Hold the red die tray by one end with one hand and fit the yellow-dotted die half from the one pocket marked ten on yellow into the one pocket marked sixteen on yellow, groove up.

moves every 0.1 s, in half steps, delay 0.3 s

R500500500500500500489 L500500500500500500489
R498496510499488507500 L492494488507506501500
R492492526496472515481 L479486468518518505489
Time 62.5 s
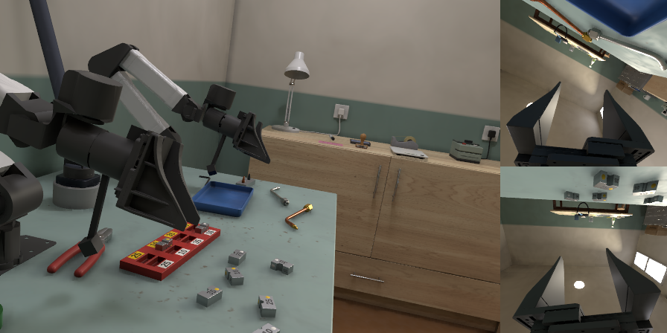C511 R490551387596524483509530595075 L523553532593522469524529593075

R488496541495454524500 L465478432528534505500
R485500549494442531489 L456470393538552502490
R480510553495434533500 L446472362543566498500
R474530554496430539489 L434492348546574499489
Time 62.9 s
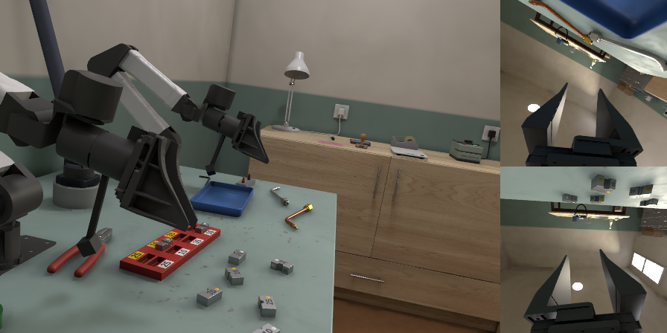C511 R490551388595527486505531595054 L522553530591523467527528592053

R467544554497430541500 L427518342548576500500
R464544551497430541500 L424536341549578502500
R464538551498430540500 L419540339549582502500
R463532550498430538500 L413538335547586501500
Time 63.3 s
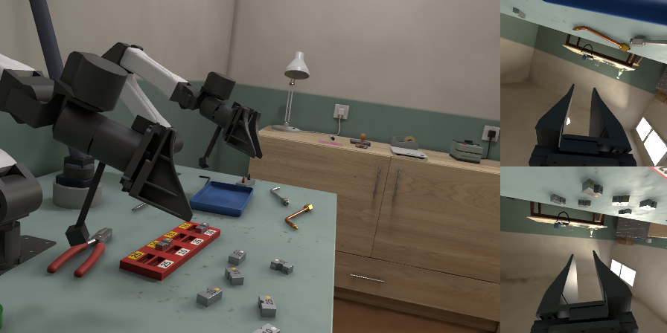C511 R488551391592538507480533592032 L514548509576528442557514581032

R464526551499430536500 L410534339544590500500
R461524555498428534500 L412534340542590501500
R459524556499428536500 L412538344543592503500
R458524552499430536500 L410542350546592505500
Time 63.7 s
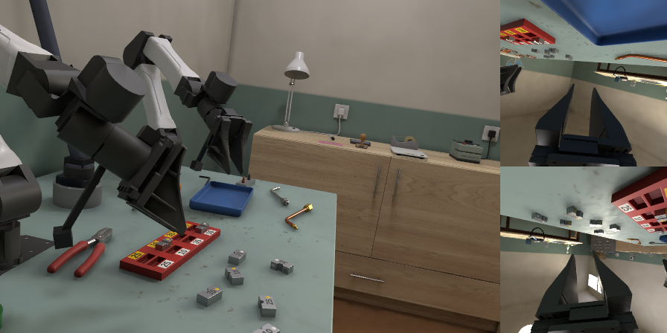C511 R485556396578555529450527583032 L501555485547545424585502553032

R459524545497432537500 L405542357546592505500
R460524538493434538500 L399542363547592507500
R464524532491440535500 L405538376543586507500
R470520527493446529500 L417534393538578507500
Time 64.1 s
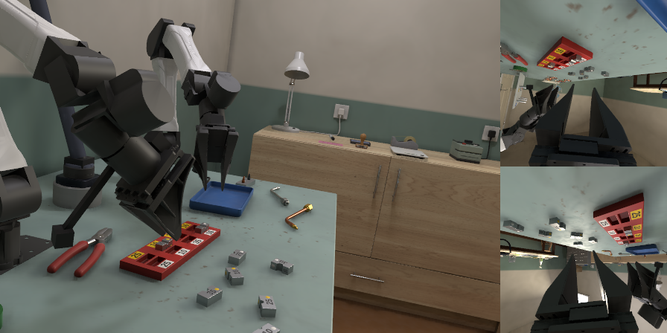C511 R482560401557567548426517565032 L491559461515560421599496516032

R478518519494458525500 L436530417531562506500
R483514512493468519500 L452524438524546505500
R492508506 L468518462518532505500
L477512482512520503500
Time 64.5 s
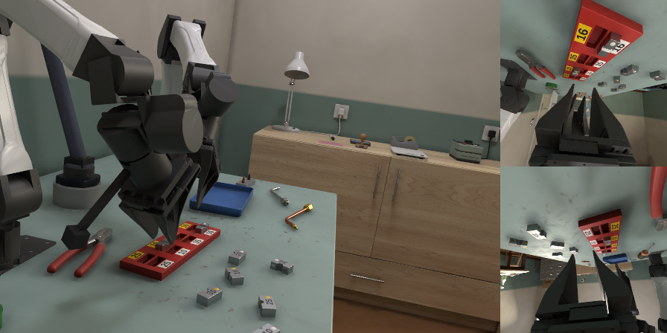C511 R479564406533575558410505543032 L480562438487572432598497478032

R500500500 L484508494508512503500
R503498497496494502500
R504498498
hold
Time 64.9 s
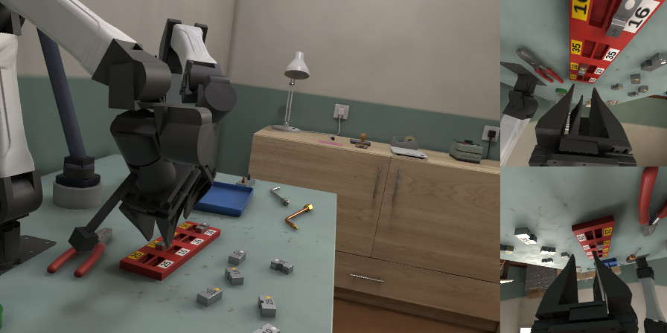C511 R477565407523577560406500535032 L477563431478576439594499465032

hold
R504500500497496499500 L490506492
R512514512502494495500 L494510472498500501500
R520532524507490490500 L495516450495494498500
R519548533509490491500 L490528439
R515560537512492497500 L485540437
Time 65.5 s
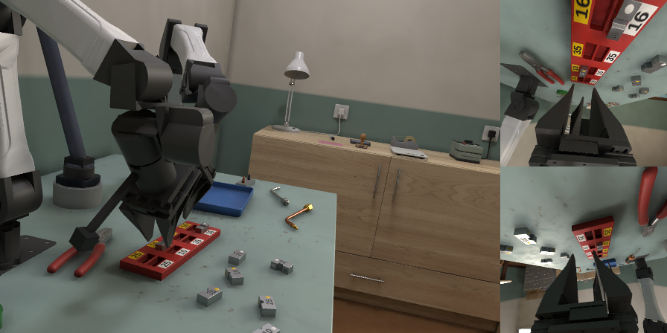C511 R477565407522577560406500534032 L477563432477577440594500465032

R507554534 L484550459499494498500
R505538526509498500500 L488554483504496500500
R505522520 L494544496
L499536503504496500500
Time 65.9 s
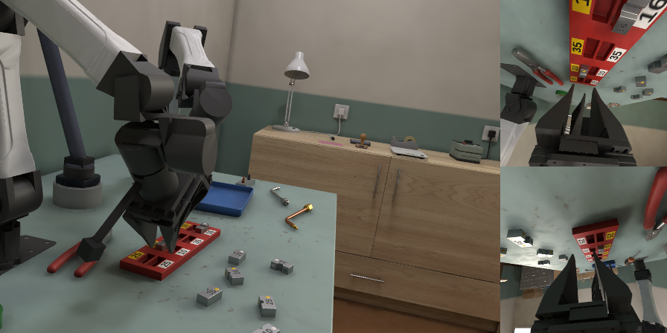C511 R478570409521576562405501531032 L475566427478576439594500465032

R501510513
L499532507
hold
L500528504
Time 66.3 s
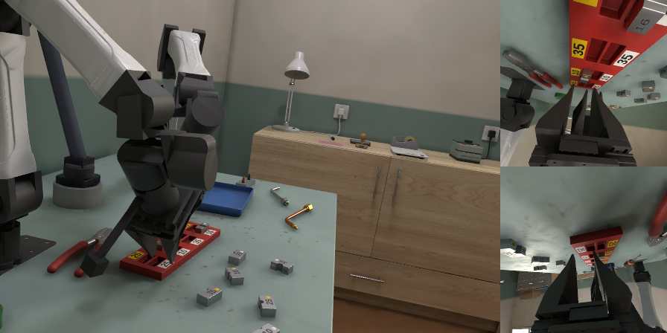C511 R479574411520575563405500530032 L474570425478576439594499465032

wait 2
R502516504504498498500 L503532503501500502500
R507526497505498496500 L508538503497502503500
R506534495 L511546504497504503500
R503536497 L505548506500504504500
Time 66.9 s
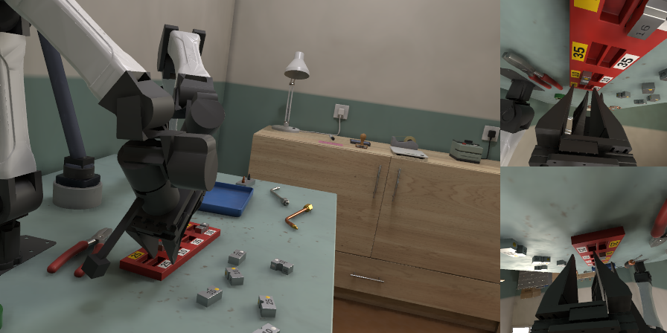C511 R479574411521575563405501530032 L474570425478576439594500466032

R502528499504500498500 L504544505
R500518500504500498468 L502540504
R503510501 L498536505
L495532504503504503500
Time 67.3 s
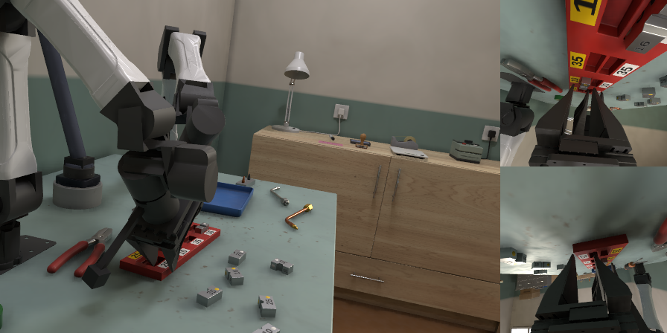C511 R479578410521574563405501530032 L474573426478576439594500466032

hold
hold
L497526503503502503477
hold
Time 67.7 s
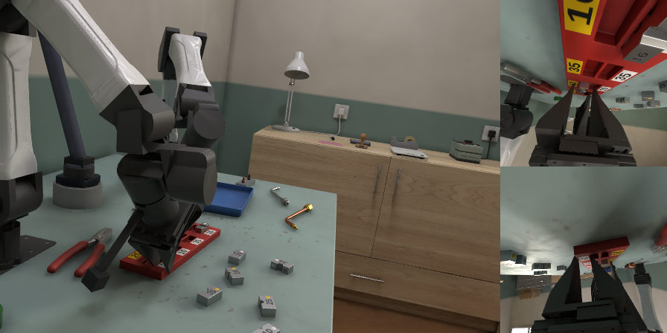C511 R479578410521574564405501530020 L475575426477576438594500466032

hold
hold
hold
hold
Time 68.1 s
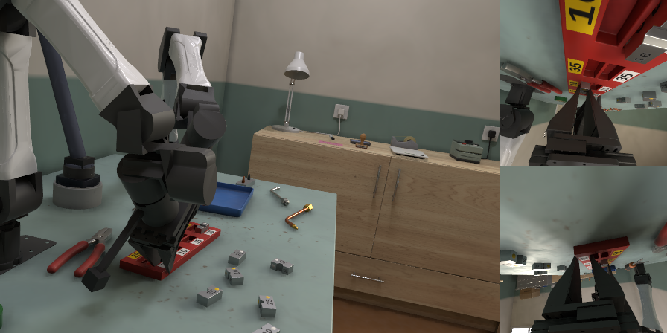C511 R479578410521574564405501530020 L474575426477575438594500465014

L500526504503502501490
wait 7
R498510496498500501500 L501480502497502499500
R495510494495500502500 L504440500492502497500
L504420498
L505408502493502494500
L516408521497500488500
L528420549500500480500
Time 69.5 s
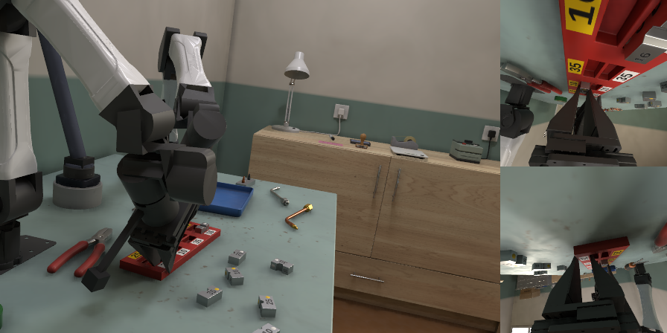C511 R479578410521574564405501530020 L474575426477575438594500465013

L540432579501500473500
L551444602502500466500
L557462621501498464500
L557474621500500465500
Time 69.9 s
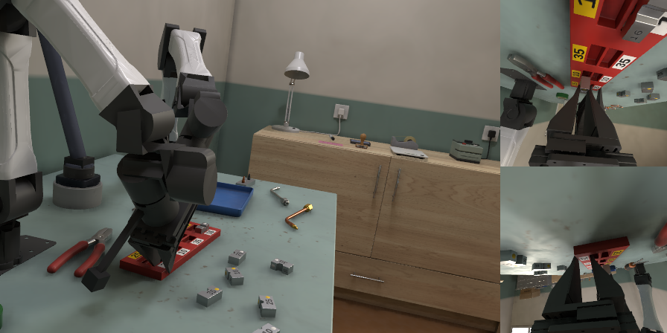C511 R479578411521574564405501530020 L475568428478576438593499465013

L548488606496502476500
L537502582492504486500
L527526551493504494500
L517546523496504500500
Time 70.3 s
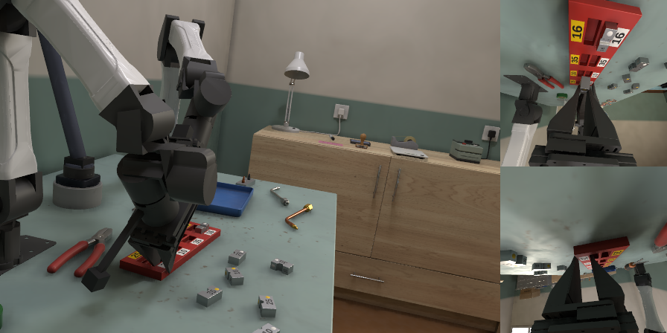C511 R479578410521574564405501530020 L481562444489579439593486465013

L506546504496504502500
L499534492496506502500
L497526488
hold
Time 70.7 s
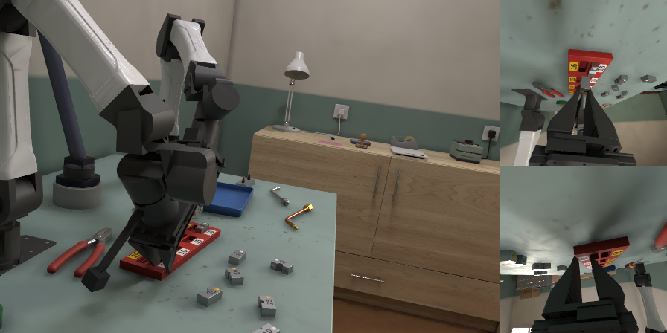C511 R479578410521574564405501530020 L485566454491580441593485466013

L497516493498504501500
L496514495
hold
hold
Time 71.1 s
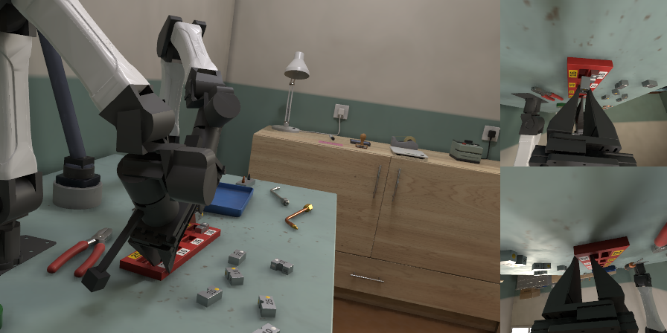C511 R479578410521574564405501530020 L485569454491580440593485465013

L493524490498506501500
L491534489
L489546500507502501500
L490552516512498503500
L485542511
L484528498505496502500
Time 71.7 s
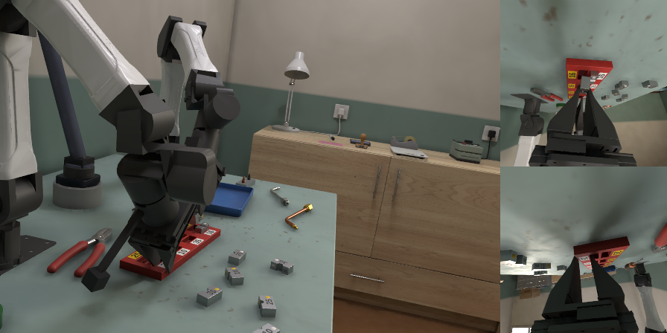C511 R479578410521574564405501530020 L485570453491580440592484465013

L481518493501498508500
L477510488498502516500
L479512492497502528500
L479516492497502537500
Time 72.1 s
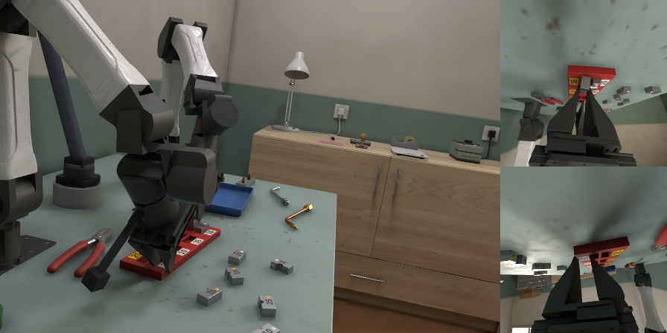C511 R479578410521574564405501530020 L484573453490581442592486465013

L484522494497502541500
L488528497497500543500
L491524500500500533500
L493514499
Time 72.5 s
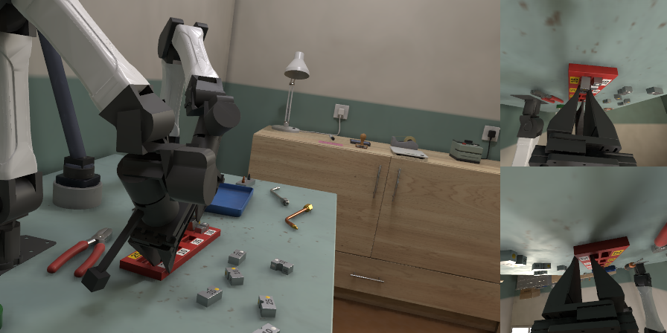C511 R479578410521574564405501530020 L484573453487579440593490466013

L493512499503500516500
hold
hold
L496506500502500504510
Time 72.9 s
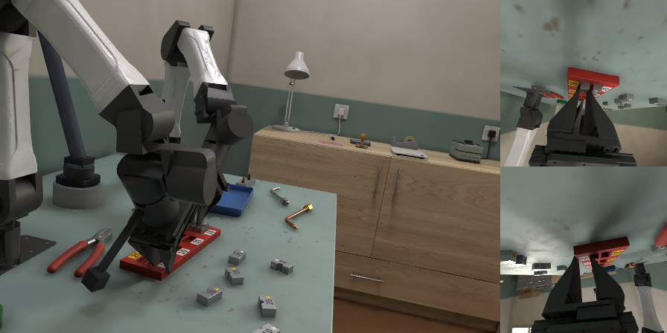C511 R479578410521574564405501530020 L484575452478576439594500466013

L499500498500500500504
L504484494497500497500
L507468492
L504460494
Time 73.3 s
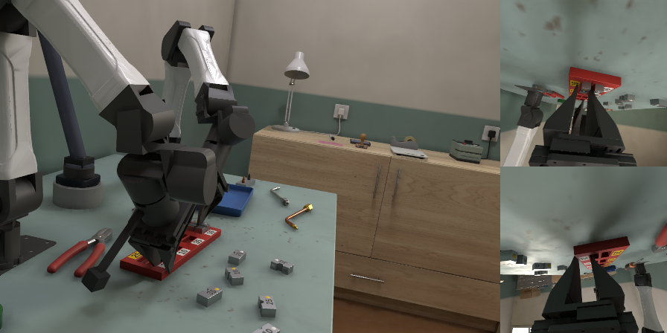C511 R479578410521574564405501530020 L484575453476576439594502466023

R497508493495500502510 L502450499
R498502496496500502507 L501434508497502499500
R502496499500500500500 L504418523497506499500
R503484501 L509400540
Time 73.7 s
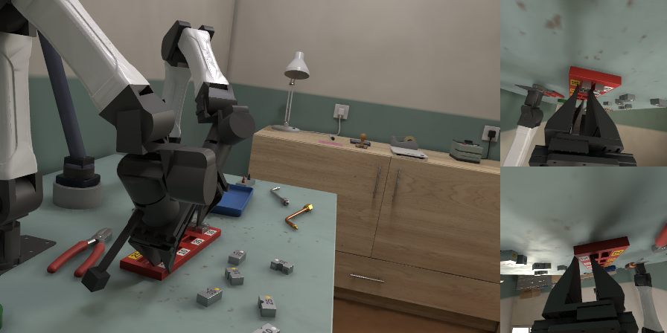C511 R479578411521574564405501530022 L484574452476576439594502466017

R504472500501500497500 L517386558495506498533
R501464502500500500500 L525390565
R500454500500500500523 L523402566492504497500
R494442496500498500500 L515428548495504498500
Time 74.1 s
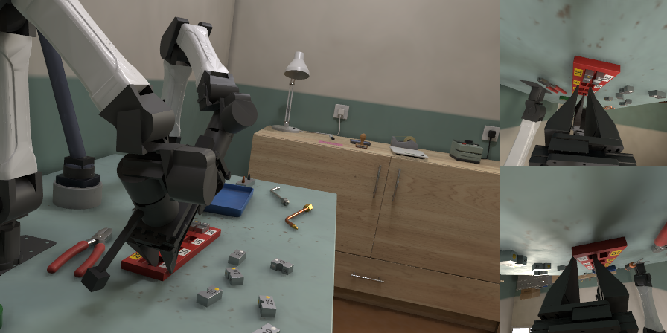C511 R479578411521574564405501530027 L485567455476576439594501465017

R488430492 L506454528496504500500
R484414490503498501500 L497470512496504500500
R484402483504498498500
R488406479503498497500
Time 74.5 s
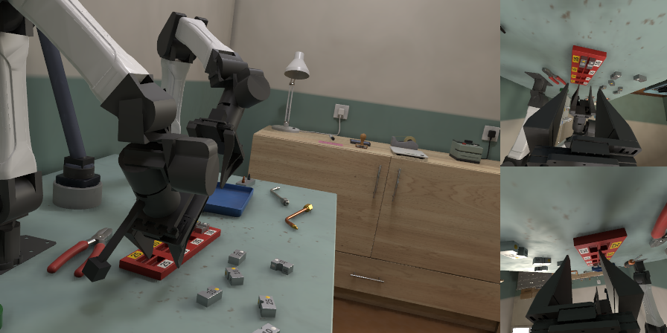C511 R479574410521574564405500530050 L489556463479575437594498466050

R494418476504500494500
R495442485504498494500
R498462490504500494500
hold
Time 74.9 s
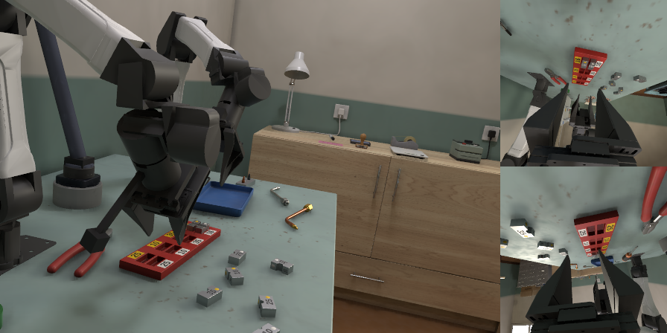C511 R479562407522574563405502531050 L489555464478575438594499466050

hold
hold
hold
hold
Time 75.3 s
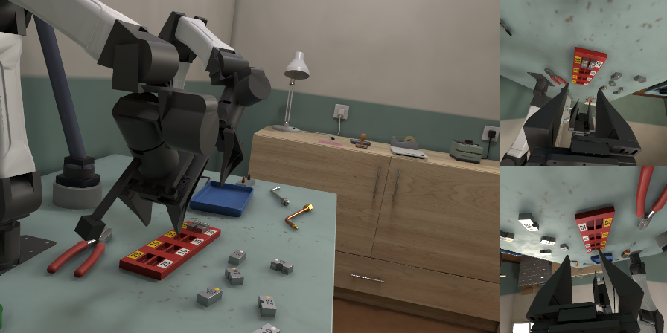C511 R478559406522574563405502531050 L489555464478575438594499466050

hold
hold
hold
hold
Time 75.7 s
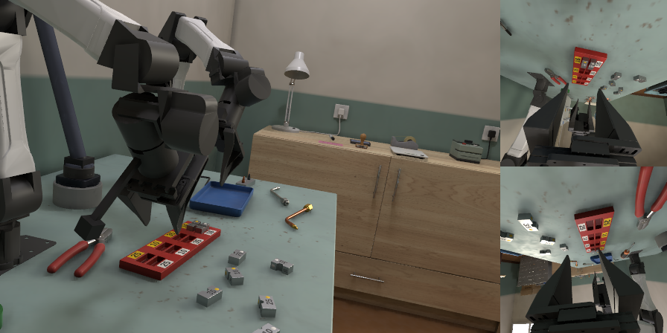C511 R478559406522574564405502531050 L489555464478575438594499466050

hold
hold
hold
hold
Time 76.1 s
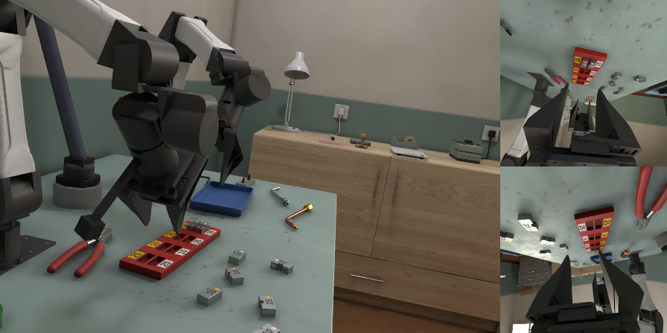C511 R478559406522574564405502531050 L489555464478575438594499466050

done
